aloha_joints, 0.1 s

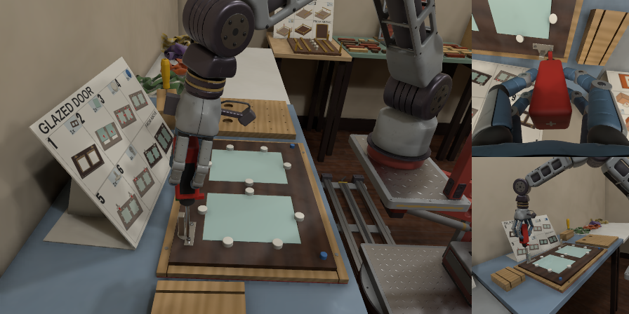R joints -36 36 77 -7 58 -58, 869 379 1017, 20 1 -98, -13 99 -1, 35, tips 18 -25 146, 18 26 146, -18 25 146, -18 -23 146. Torso joints 367. Base. Camera 800 875 1356, -3 -85 -53, -100 0 5
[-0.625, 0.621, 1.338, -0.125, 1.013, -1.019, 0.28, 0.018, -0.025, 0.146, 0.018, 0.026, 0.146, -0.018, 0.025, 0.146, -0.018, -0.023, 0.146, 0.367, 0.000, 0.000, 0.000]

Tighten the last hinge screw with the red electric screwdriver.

[-0.624, 0.625, 1.344, -0.126, 1.002, -1.017, 0.16, 0.018, 0.004, 0.133, 0.019, -0.015, 0.126, -0.018, -0.014, 0.127, -0.018, 0.015, 0.127, 0.367, 0.000, 0.000, 0.000]
